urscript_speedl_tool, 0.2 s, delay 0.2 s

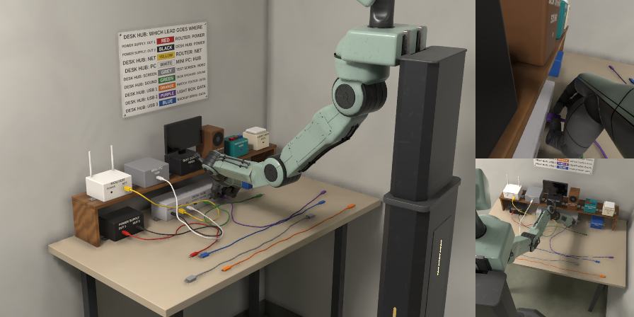R -69 953 2385, -29 90 34, 76 0 65, 3, tips 20 41 127, 24 73 132, 8 54 76, -14 52 68. Base. Camera 1760, 0 32 95, 100 0 0

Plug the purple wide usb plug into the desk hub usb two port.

speedl(in_tool([-0.016, 0.006, -0.072, 0.00, 0.00, 0.00]), a=5)
rq_move(234)
set_thumb([0.000, -0.012, 0.000])
set_index([-0.005, 0.020, 0.001])
set_middle([0.000, -0.005, 0.030])
set_ring([0.000, -0.010, 0.025])
set_base([0.000, 0.000, 0.00])
